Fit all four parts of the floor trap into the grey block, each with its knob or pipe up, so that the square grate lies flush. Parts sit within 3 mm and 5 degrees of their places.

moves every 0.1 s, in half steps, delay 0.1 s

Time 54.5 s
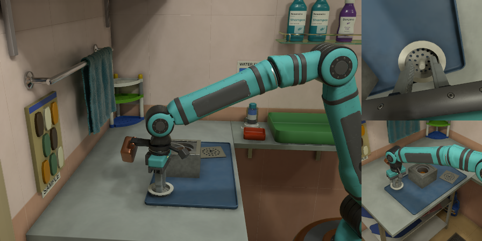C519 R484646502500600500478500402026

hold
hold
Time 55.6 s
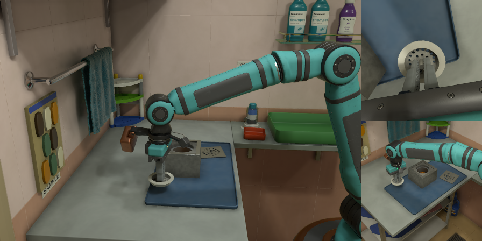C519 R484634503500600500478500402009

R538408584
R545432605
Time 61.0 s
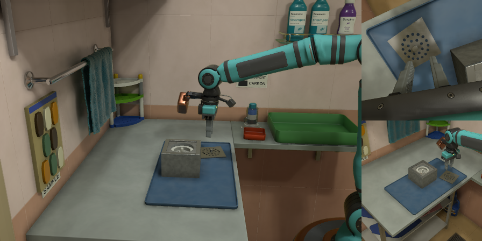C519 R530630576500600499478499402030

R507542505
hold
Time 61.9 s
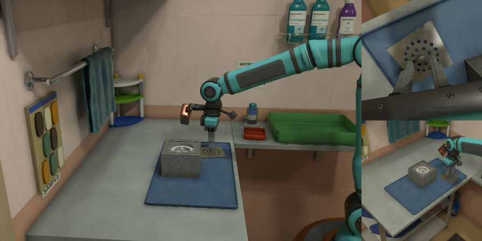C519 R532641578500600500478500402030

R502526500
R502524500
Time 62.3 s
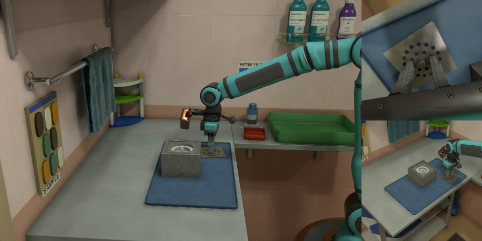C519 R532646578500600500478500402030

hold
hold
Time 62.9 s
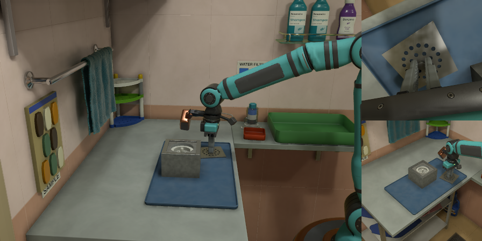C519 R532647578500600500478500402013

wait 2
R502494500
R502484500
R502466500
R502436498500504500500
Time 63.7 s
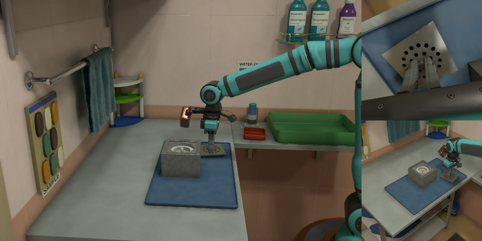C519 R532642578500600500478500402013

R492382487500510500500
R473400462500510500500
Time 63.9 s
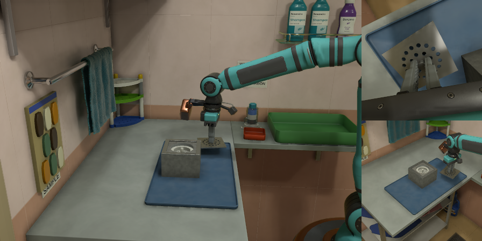C519 R532634578500600500475500403013

R450430437500510500500
R429462414500510500500
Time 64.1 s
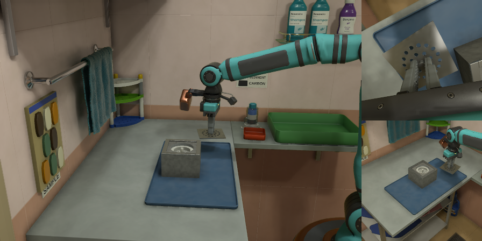C519 R530624576500600500472500404013

R420484403500512500500
R416492398500512502500
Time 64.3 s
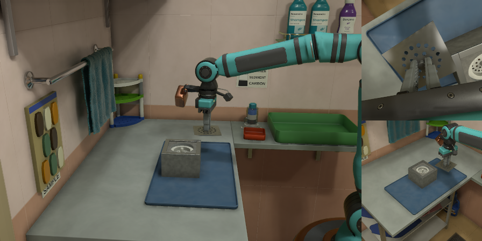C519 R524620570500600500469500405013

R416498398500512502500
R422500405500510502500
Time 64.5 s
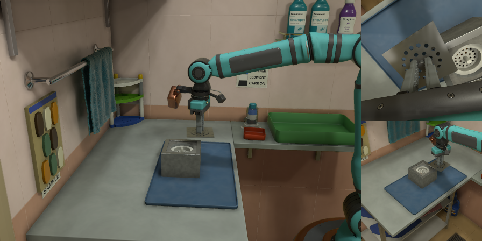C519 R517619561500600500466500406013

R429504412500508500500
R446508432498506500500
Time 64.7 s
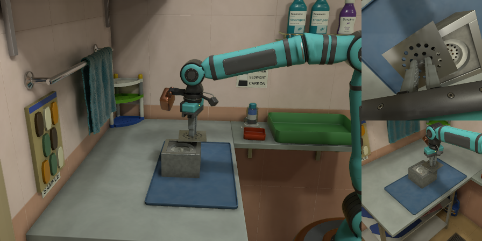C519 R510619553500600501463500407013

R464508453498506500500
R483506478
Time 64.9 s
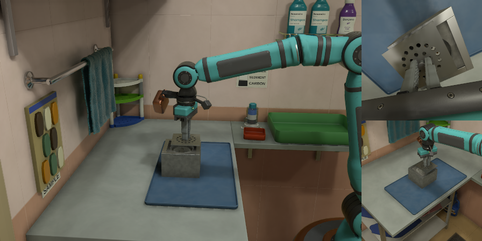C519 R504620546500600501461501408013

hold
hold
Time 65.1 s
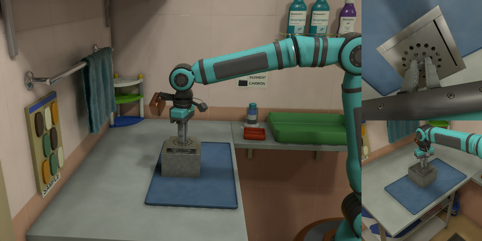C519 R502621543500600500459500409013

hold
R500504498
R500510498
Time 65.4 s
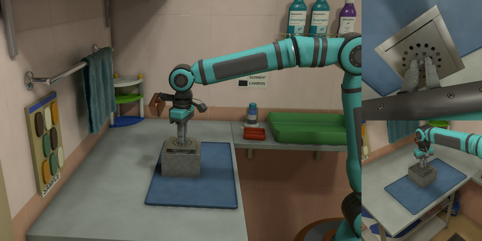C519 R502621543500600500459500409013

R500514498
R502514500
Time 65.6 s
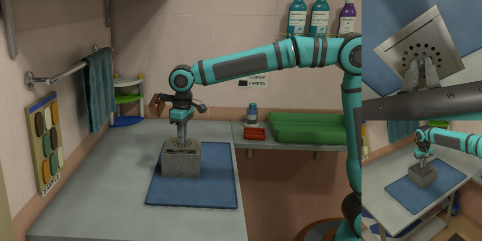C519 R502622543500600500459500409013

R502512500
R502510500
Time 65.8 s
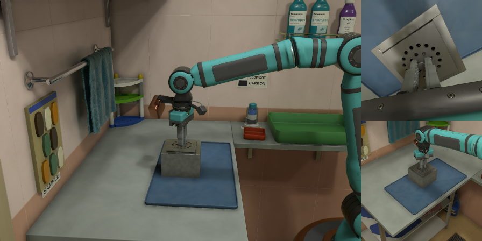C519 R502624543500600500459500409013

hold
R502502498
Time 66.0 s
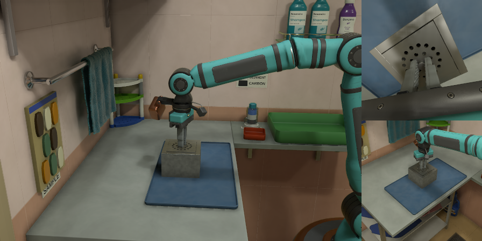C519 R502625543500600500459500409013

hold
hold
R502498500500500500540
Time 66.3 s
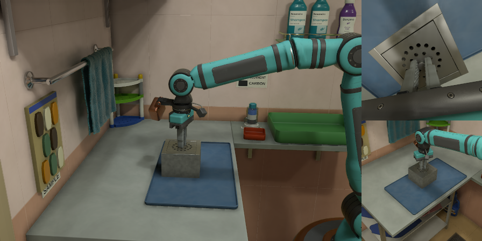C519 R502625543500600500459500409013

R502498500500500500540
R502498500500500500540
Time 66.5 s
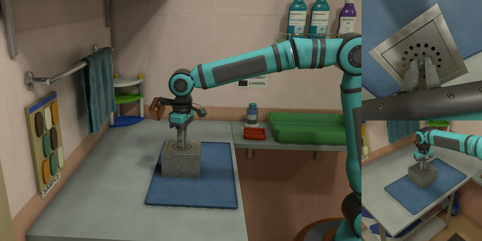C519 R502625543500600500459500409017

R502498500500500500538
hold
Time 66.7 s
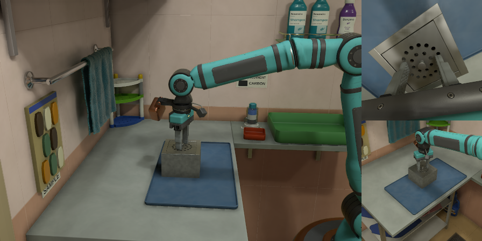C519 R502626543500600500459500409057

hold
hold
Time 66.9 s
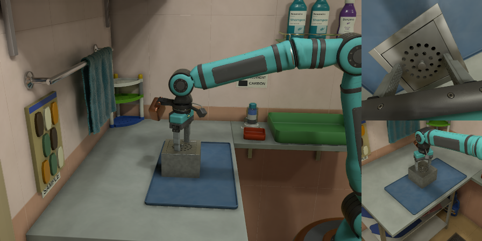C519 R502626543500600500459500409077

R502496498
R502490498
R502480500
R502462500
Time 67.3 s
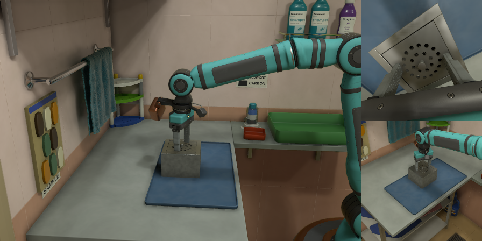C519 R502625543500600500459500409077

R502440500
R502416500
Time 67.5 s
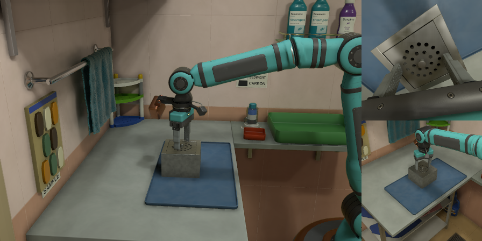C519 R502623543500600500459500409077

R502396500
R502390500
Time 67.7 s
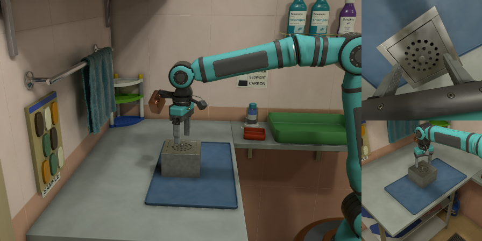C519 R502617543500600500459500409077

R502394498
R502414498
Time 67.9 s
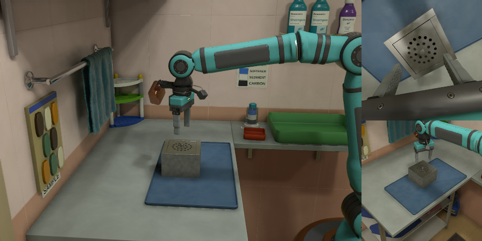C519 R502605543500600500459500409077

R502436498
R502460500
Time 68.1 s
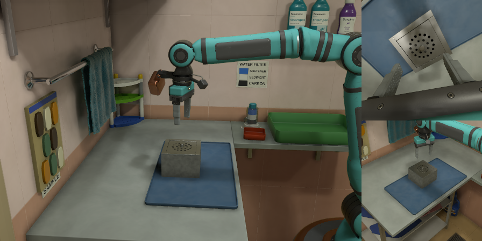C519 R502599543500600500459500409077

hold
hold
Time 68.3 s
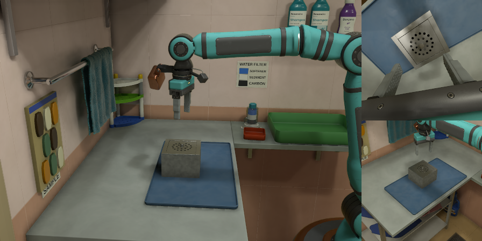C519 R502595543500600500459500409077

hold
hold
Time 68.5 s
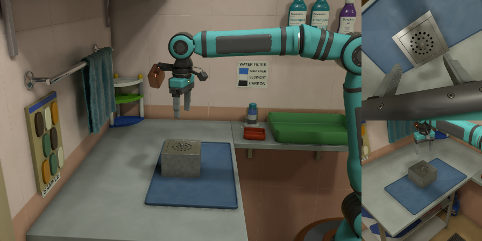C519 R502595543500600500459500409077

hold
hold
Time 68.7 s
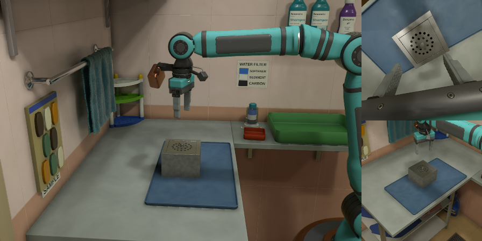C519 R502595543500600500459500409077

hold
hold
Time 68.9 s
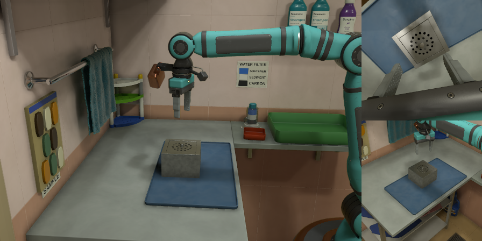C519 R502595543500600500459500409077

hold
hold
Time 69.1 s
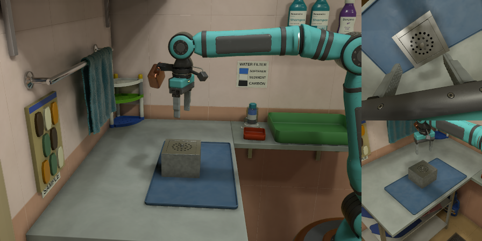C519 R502595543500600500459500409077

done
